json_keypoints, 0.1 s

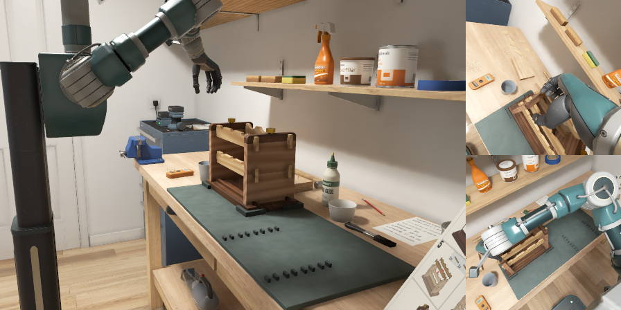R 488 190 389, -1 0 -100, 88 48 0, 50, tips 15 14 124, 21 79 126, 4 79 126, -13 80 122, -27 82 109. Base. Camera -15 -1171 448, 41 89 -21, 91 -42 1
{"arm": {"points": [489.2, 189.2, 509.1, 457.3, 172.8, 389.3, 519.3, 206.3, 389.0], "thumb": [15.0, 14.0, 124.3], "index": [21.1, 79.4, 125.7], "middle": [3.7, 79.3, 125.7], "ring": [-12.6, 79.8, 121.8], "little": [-27.1, 81.7, 108.8]}, "base": [0.0, 0.0, 0.000]}

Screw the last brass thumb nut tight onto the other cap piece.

{"done": true}
